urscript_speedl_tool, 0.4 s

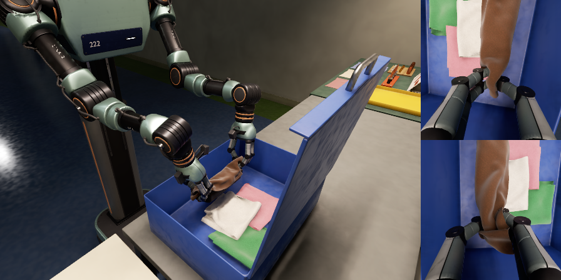R -26 519 528, 26 95 16, 79 -11 -60, 0, tips 0 -10 146, 12 4 147, -12 5 147. L 103 519 672, -5 96 -26, -79 12 60, 0, tips 0 8 146, 12 -4 148, -12 -2 147. Base. Camera 1458, 0 54 84, 100 0 0

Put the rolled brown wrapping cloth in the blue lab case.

speedl(in_tool([-0.016, -0.009, 0.055, 0.00, 0.00, 0.00]), a=5) # right
rq_move(255) # right
set_thumb([0.000, 0.000, 0.000]) # right
set_index([0.000, 0.000, 0.000]) # right
set_middle([0.000, 0.000, 0.000]) # right
speedl(in_tool([-0.014, 0.009, 0.056, 0.00, 0.00, 0.00]), a=5) # left
rq_move(254) # left
set_thumb([0.000, 0.000, 0.000]) # left
set_index([0.000, 0.000, 0.000]) # left
set_middle([0.000, 0.000, 0.000]) # left
set_base([0.000, 0.000, 0.000])
